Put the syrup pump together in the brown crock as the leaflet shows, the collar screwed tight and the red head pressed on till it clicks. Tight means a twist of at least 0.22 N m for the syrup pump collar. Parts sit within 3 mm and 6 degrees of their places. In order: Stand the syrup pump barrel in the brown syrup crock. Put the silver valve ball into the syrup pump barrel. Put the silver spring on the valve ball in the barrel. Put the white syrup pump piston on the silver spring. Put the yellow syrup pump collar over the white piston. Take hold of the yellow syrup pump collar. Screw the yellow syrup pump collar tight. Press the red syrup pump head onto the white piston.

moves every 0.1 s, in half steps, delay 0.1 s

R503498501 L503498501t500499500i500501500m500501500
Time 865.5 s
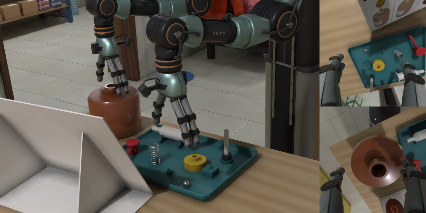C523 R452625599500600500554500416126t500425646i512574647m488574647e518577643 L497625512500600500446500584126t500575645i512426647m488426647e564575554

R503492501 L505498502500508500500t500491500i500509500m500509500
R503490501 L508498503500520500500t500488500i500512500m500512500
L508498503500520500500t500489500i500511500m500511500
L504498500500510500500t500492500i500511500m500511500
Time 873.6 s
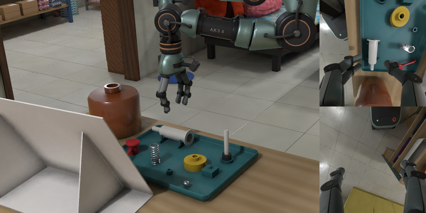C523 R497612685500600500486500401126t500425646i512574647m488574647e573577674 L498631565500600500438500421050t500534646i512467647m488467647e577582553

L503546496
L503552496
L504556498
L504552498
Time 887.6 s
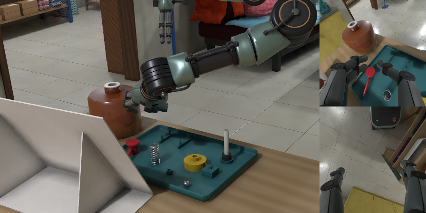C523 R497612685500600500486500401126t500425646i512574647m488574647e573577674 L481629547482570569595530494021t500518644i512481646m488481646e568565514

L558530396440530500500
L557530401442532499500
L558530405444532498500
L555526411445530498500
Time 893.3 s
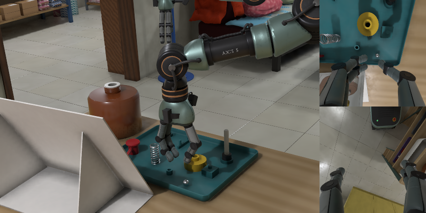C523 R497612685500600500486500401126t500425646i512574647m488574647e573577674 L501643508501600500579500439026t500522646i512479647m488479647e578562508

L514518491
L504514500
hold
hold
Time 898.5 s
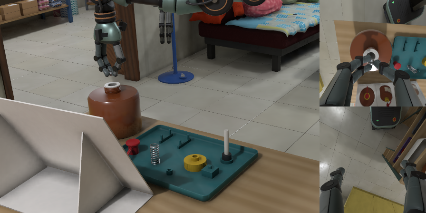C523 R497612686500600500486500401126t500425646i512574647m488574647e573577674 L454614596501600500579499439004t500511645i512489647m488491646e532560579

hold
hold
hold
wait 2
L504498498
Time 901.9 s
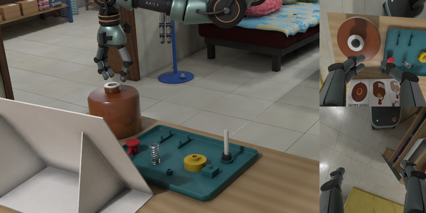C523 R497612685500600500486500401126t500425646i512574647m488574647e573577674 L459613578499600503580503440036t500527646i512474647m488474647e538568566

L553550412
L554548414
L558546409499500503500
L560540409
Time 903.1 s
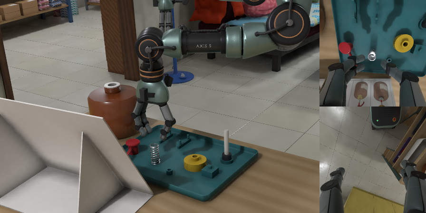C523 R497612685500600500486500401126t500425646i512574647m488574647e573577674 L484638536496600503580505440036t500527646i512474647m488474647e566573529

hold
hold
L501512502
L502528504498502501500
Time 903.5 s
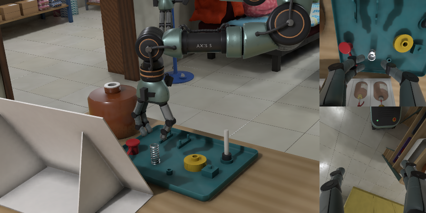C523 R497612685500600500486500401126t500425646i512574647m488574647e573577674 L484638536496600503580505440036t500527646i512474647m488474647e566573529

L502538504
L501538502
L503530501501500502500
L503520501t500495500i500505500m500504500
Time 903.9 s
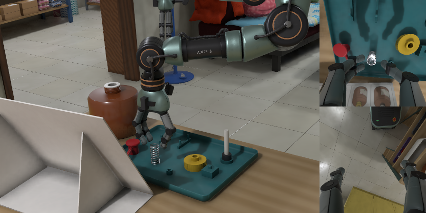C523 R497612685500600500486500401126t500425646i512574647m488574647e573577674 L484645536496600503579505439036t500527646i512474647m488474647e565575532

Li500506500m500505500
Lt500494500m500505500
Lt500495500i500506500m500505500
L503498501t500495500i500506500m500505500
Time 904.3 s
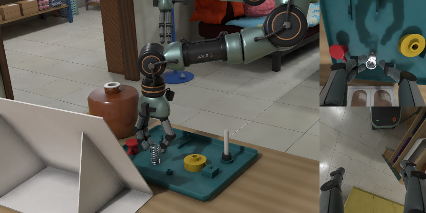C523 R497612685500600500486500401126t500425646i512574647m488574647e573577674 L484648537495600503579505439026t500522646i512480647m488479647e565575533

Lt500495500i500506500m500505500
Lt500495500i500506500m500505500
Lt500499500i500501500m500505500
Lt500497498i500503498m500502499
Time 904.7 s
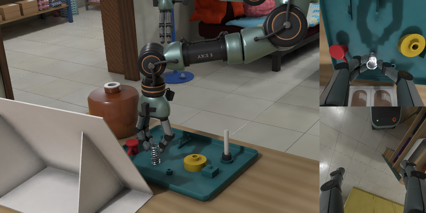C523 R497612685500600500486500401126t500425646i512574647m488574647e573577674 L484648537495600503579505439017t500518646i512484647m488483647e565575533

Lt500492497i500506497m500504498
Lt500489496i500508497m500506497
Lt500492497i500506498m500505498
hold
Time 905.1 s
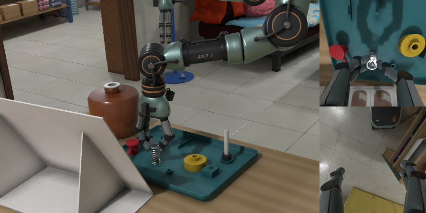C523 R497612685500600500486500401126t500425646i512574647m488574647e573577674 L484648537495600503579505439015t500516645i512486646m488484646e566575533

Lt500492497m500506498
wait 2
L501496502i500507498
hold
Lt500491497m500507498
hold
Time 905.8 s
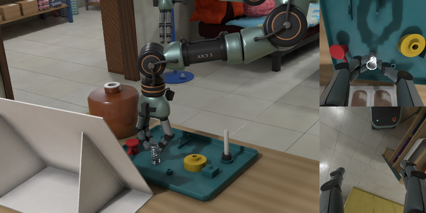C523 R497612685500600500486500401126t500425646i512574647m488574647e573577674 L484648537495600503579505439015t500516645i512486646m488484646e565575533

hold
L503476501
L500454504t500491496i500508497
L490434520m500508497
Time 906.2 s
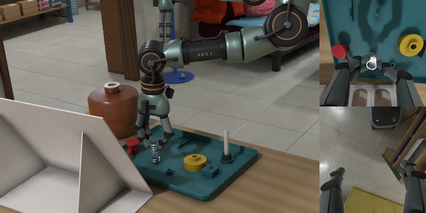C523 R497612685500600500486500401126t500425646i512574647m488574647e573577674 L484645537495600503579505439015t500516645i512486647m488484646e566575533

L476424543499500498500t500490496
L461424566
L450430580
L447436588
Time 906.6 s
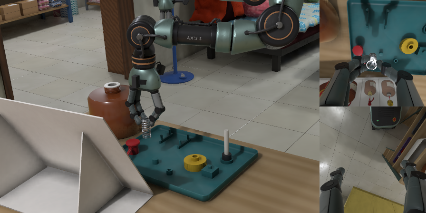C523 R497612685500600500486500401126t500425646i512574647m488574647e573577674 L478630546496600503579505439014t500516645i512486646m488484646e561575536

L449436587502500499500
L455434582
L458428578
L462424576
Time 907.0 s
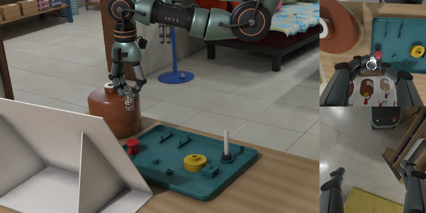C523 R497612685500600500486500401126t500425646i512574647m488574647e573577674 L467617564496600503579505439014t500516645i512486646m488484646e549573551

L462426578
L461436588
L461454594499500503500
L469486593
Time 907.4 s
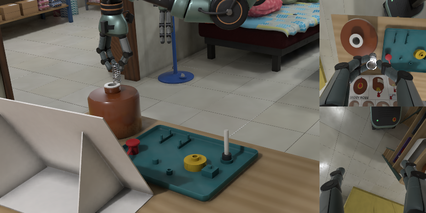C523 R497612685500600500486500401126t500425646i512574647m488574647e573577674 L459603581496600503579505439014t500516645i512486646m488484646e538567566

L478514582
L488526553
L495526527
L501516506
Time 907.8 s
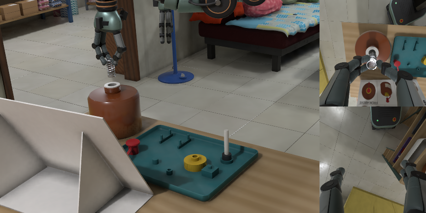C523 R497612686500600500486500401126t500425646i512574647m488574647e573577674 L454607596496600503579505439014t500516645i512486646m488484646e534562579

L503508501
hold
hold
hold
L504500498
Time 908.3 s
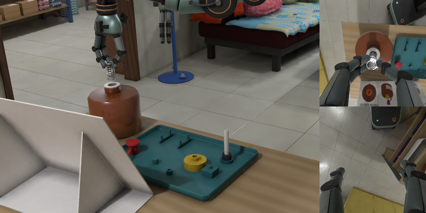C523 R497612685500600500486500401126t500425646i512574647m488574647e573577674 L454608596495600503579505439014t500516645i512486646m488484646e534562579

L503504496
L501508497
L501510497
L502510499
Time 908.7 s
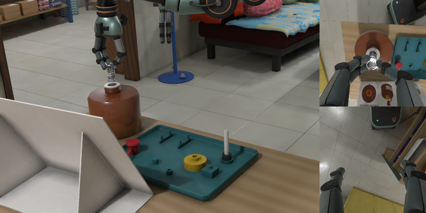C523 R497612685500600500486500401126t500425646i512574647m488574647e573577674 L454610596496600503579505439014t500516645i512486646m488484646e534562579

L502508499
L502508499
L502508499
L504510498
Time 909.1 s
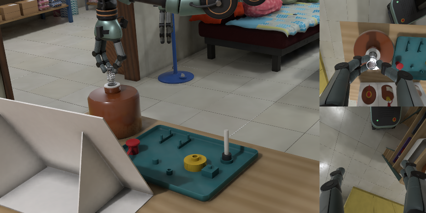C523 R497612686500600500486500401126t500425646i512574647m488574647e573577674 L454612596495600503579505439014t500516645i512486646m488484646e534562578

L504510498
L504510498
L503508501
L503508501
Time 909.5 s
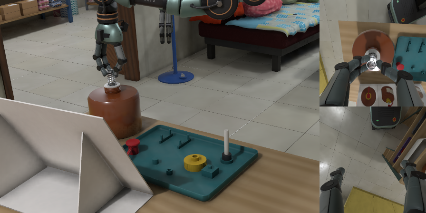C523 R497612685500600500486500401126t500425646i512574647m488574647e573577674 L454615596496600503579505439014t500516645i512486646m488484646e535563578

L502508499
L502510499
L504510498
L502508499
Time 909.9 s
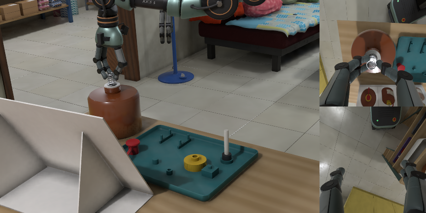C523 R497612685500600500486500401126t500425646i512574647m488574647e573577674 L454617596496600503579505439014t500516645i512486646m488484646e535563578

L502508499
L502508499
L504510500
L504508500t500495499i500504499m500504499
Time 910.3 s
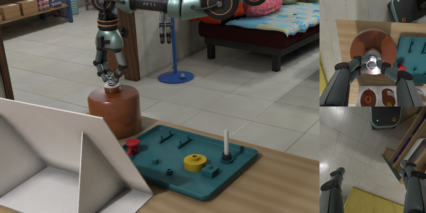C523 R497612685500600500486500401126t500425646i512574647m488574647e573577674 L454620596495600503579505439014t500516645i512486646m488484646e535563578

Lt500501500i500501500m500501500
L502498499t500501500i500498500m500498500
Lt500502500i500497500m500497500
Lt500503500i500496500m500496500
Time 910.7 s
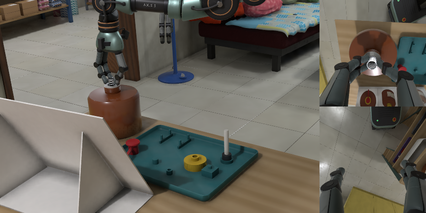C523 R497612685500600500486500401126t500425646i512574647m488574647e573577674 L454620596495600503579505439018t500518646i512484647m488482647e535563578

Li500496500m500496500
Lt500503500i500496500m500498500
hold
hold
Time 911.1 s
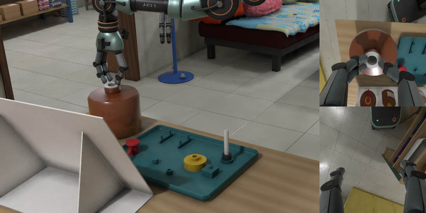C523 R497612685500600500486500401126t500425646i512574647m488574647e573577674 L454620596495600503579505439025t500521646i512480647m488479647e535563578

hold
hold
L504498498
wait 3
L505478496t500501500
L510460488501498502500t500500499
L529456464505494502500t500500499
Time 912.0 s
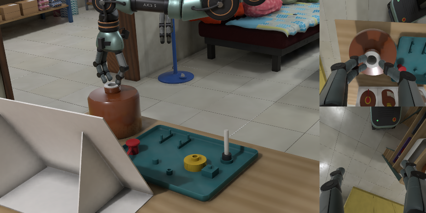C523 R497612685500600500486500401126t500425646i512574647m488574647e573577674 L454619595495600503579505439026t500522646i512479647m488479647e535563578

L553466439510492502500t500499500
L569480422510492502500t500500501
L575496421508492503500
L580510423505492502500
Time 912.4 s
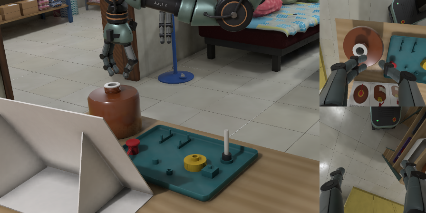C523 R497612685500600500486500401126t500425646i512574647m488574647e573577674 L465612583493599508582511444026t500522646i512479647m488479647e548574565

L583518429504494503500
L583524433503494501500
L581526434501494502500
L584526435500494500500
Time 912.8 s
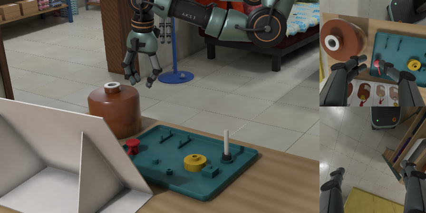C523 R497612685500600500486500401126t500425646i512574647m488574647e573577674 L479615569490599510584514448026t500522646i512479647m488479647e561578551

L588524435498496501500
L589518437498496501500
L592514438496496500500
L591512440496496500500
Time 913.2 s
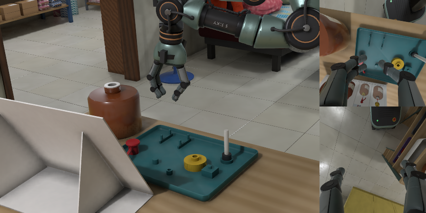C523 R497612685500600500486500401126t500425646i512574647m488574647e573577674 L497620556489599509586514451026t500522646i512479647m488479647e580576530

L591512440495498498500
L590512438494498496500
L589512441495496494500
L581516452496496491500
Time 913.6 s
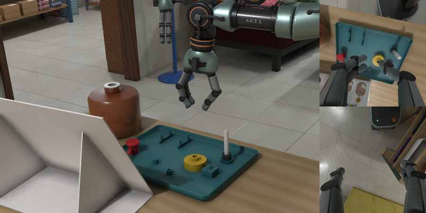C523 R497612685500600500486500401126t500425646i512574647m488574647e573577674 L518624541490599504587511452026t500522646i512479647m488479647e596554501

L570522461498498492500
L550524474499498494500
L527522487
L512514497
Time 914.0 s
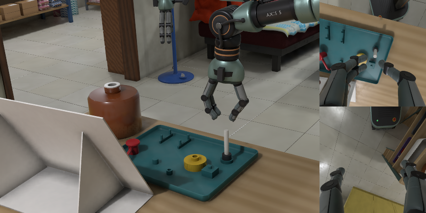C523 R497612685500600500486500401126t500425646i512574647m488574647e573577674 L530628533495600503589506454026t500522646i512479647m488479647e598543493

hold
hold
hold
hold
hold
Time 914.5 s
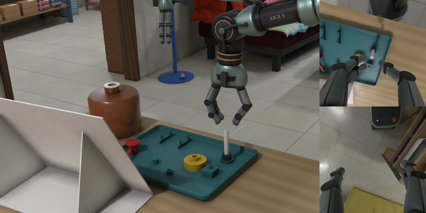C523 R497612685500600500486500401126t500425646i512574647m488574647e573577674 L531630533495600503589506454026t500522646i512479647m488479647e598544494

L502498504
hold
hold
hold
L503514501
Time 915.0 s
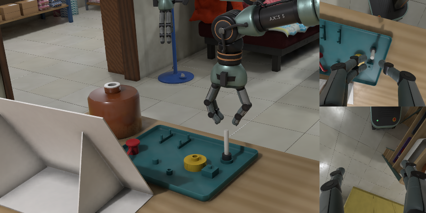C523 R497612685500600500486500401126t500425646i512574647m488574647e573577674 L531630533495600503589506454026t500522646i512479647m488479647e598544494

L504530500
L504538500
L503536501
L503530501
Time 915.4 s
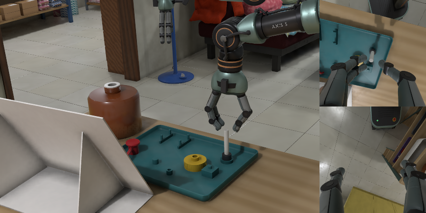C523 R497612685500600500486500401126t500425646i512574647m488574647e573577674 L531635533495600503589505454026t500522646i512479647m488479647e602550499

L503522501t500495500i500505500m500504500
Lt500494500i500506500m500505500
Lt500494500m500505500
Lt500494500i500506500m500505500
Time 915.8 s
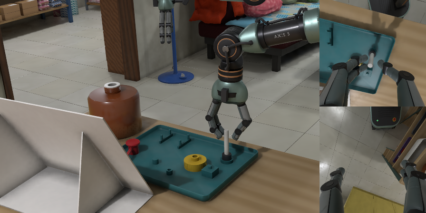C523 R497612685500600500486500401126t500425646i512574647m488574647e573577674 L531640533495600503589505454020t500519646i512482647m488481647e604555504

L503498501t500494500i500506500m500505500
Lt500494500i500506500m500505500
Lt500494500i500506500m500505500
Lt500494500i500506500m500505500
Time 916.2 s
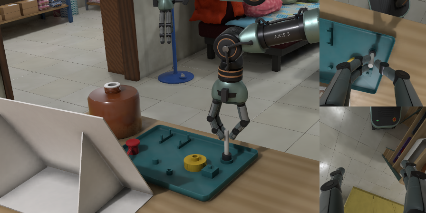C523 R497612685500600500486500401126t500425646i512574647m488574647e573577674 L531640533495600503589506454005t500511646i512489647m488488647e604555504

Lt500499499i500501499m500505500
Lt500496498i500503498m500502499
Lt500493496i500505497m500504497
Lt500489495i500507497m500506497
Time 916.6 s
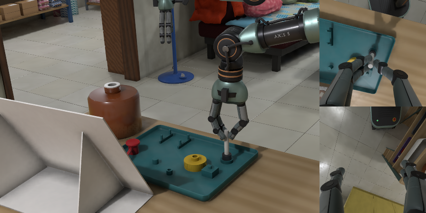C523 R497612685500600500486500401126t500425646i512574647m488574647e573577674 L531640533495600503589506454002t500509646i512492647m488490647e604555504

Lt500492497i500506498m500505498
L501496502t500493497
L501478502
L497458504
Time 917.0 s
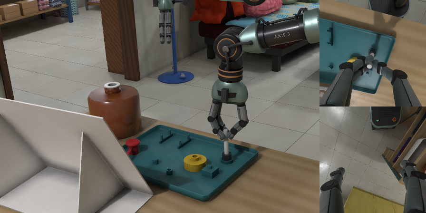C523 R497612685500600500486500401126t500425646i512574647m488574647e573577674 L531640533495600503589506454000t500507645i512494646m488489647e604555504

L478446519499500503500
L451442537500500504500
L431446549502500508500
L420454555503500507500
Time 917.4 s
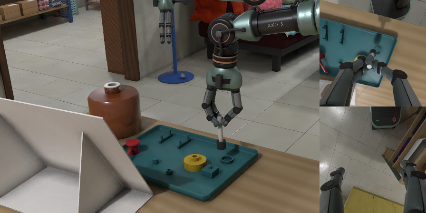C523 R497612685500600500486500401126t500425646i512574647m488574647e573577674 L526631537493600502589507454000t500507645i512495646m488489647e600554502

L419460557503500507500
L417462558503498507500
L419464557504498505500
L417462558504498505500
